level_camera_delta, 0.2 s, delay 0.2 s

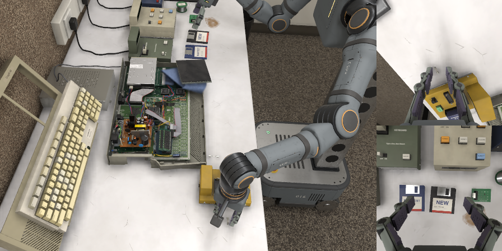R 57 835 1309, -35 94 1, 5 0 100, 106. L 136 894 444, 0 100 0, -88 0 47, 32. Camera 926, 3 76 65, 100 -4 0

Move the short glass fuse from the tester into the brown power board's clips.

R500500500500500500500 L500499500500615500500
